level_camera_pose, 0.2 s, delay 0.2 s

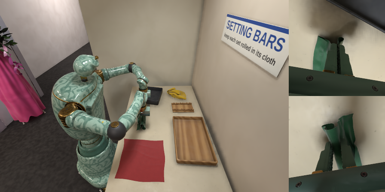R -53 731 733, -1 100 0, -100 -1 7, 16. L -43 728 939, -2 100 -1, 100 2 -5, 3. Base. Camera 786, -3 57 82, 100 5 0
R487683433499600500400499507016 L489682485498600499600502495003 B500500500

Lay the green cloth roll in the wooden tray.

R487679433499600500400499507010 L490679485498600499600502495000
